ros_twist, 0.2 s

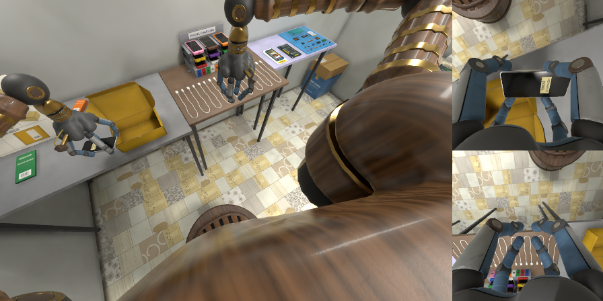R 540 -289 1053, 0 0 -100, 71 71 0, 30, tips 0 -25 179, 25 0 179, 0 25 179, -25 0 179. L 642 301 930, -3 -3 -100, -46 89 -1, 96, tips 0 57 178, 58 1 179, -2 -59 178, -62 -1 179. Base. Head -26 61. Camera 95 -29 1497, 43 -22 -88, -44 -90 0

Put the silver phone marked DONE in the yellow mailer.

right_twist: {linear: {x: 0.000, y: 0.000, z: 0.000}, angular: {x: 0.00, y: 0.00, z: 0.00}}
right_gripper: {position: 0.030}
right_thumb: {thumb_x: 0.000, thumb_y: 0.000, thumb_z: 0.000}
right_index: {index_x: 0.000, index_y: 0.000, index_z: 0.000}
right_middle: {middle_x: 0.000, middle_y: 0.000, middle_z: 0.000}
right_ring: {ring_x: 0.000, ring_y: 0.000, ring_z: 0.000}
left_twist: {linear: {x: 0.033, y: -0.199, z: 0.006}, angular: {x: 0.06, y: -0.05, z: 0.58}}
left_gripper: {position: 0.081}
left_thumb: {thumb_x: 0.000, thumb_y: 0.000, thumb_z: 0.000}
left_index: {index_x: -0.002, index_y: -0.006, index_z: -0.004}
left_middle: {middle_x: 0.000, middle_y: 0.000, middle_z: 0.000}
left_ring: {ring_x: 0.000, ring_y: 0.006, ring_z: 0.000}
cmd_vel: {linear: {x: 0.000, y: 0.000}, angular: {z: 0.00}}
head: {pan: 0.00, tilt: 0.00}
